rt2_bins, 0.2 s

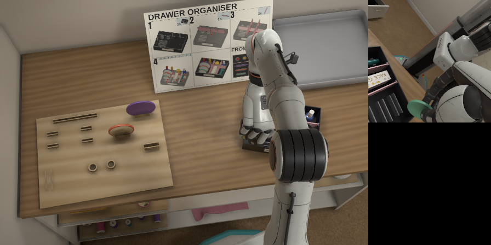R 470 -156 135, 6 19 -98, -99 15 -3, 3, tips 21 57 176, 30 82 177, 5 81 176, -14 57 94, -30 56 85. Base. Camera 55 246 1391, 38 -15 -91, -39 -92 -1

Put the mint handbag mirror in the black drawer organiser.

0 121 111 124 128 128 83 255 128 128 128 128 128 128 128 128 128 128 128 128 128 128 128 128 128 128
